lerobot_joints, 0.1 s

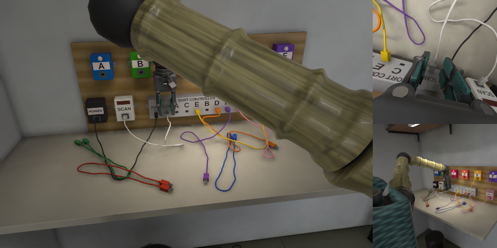R joints 116 18 -73 83 62 -62 -14, 526 -909 126, 3 -14 -99, 98 19 0, 34. Torso joints 610. Base. Camera 386 39 527, 6 -89 -44, -100 -6 -3
{"j1.pos": 116.5, "j2.pos": 18.3, "j3.pos": -73.1, "j4.pos": 83.4, "j5.pos": 62.3, "j6.pos": -62.1, "j7.pos": -14.1, "grip.pos": 30, "t1.pos": 609.6, "forward.pos": 0.0, "left.pos": 0.0, "turn_left.pos": 0.0}

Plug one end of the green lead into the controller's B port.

{"j1.pos": 118.0, "j2.pos": 16.1, "j3.pos": -74.7, "j4.pos": 84.9, "j5.pos": 61.6, "j6.pos": -63.7, "j7.pos": -14.4, "grip.pos": 30, "t1.pos": 609.5, "forward.pos": 0.0, "left.pos": 0.0, "turn_left.pos": 0.0}
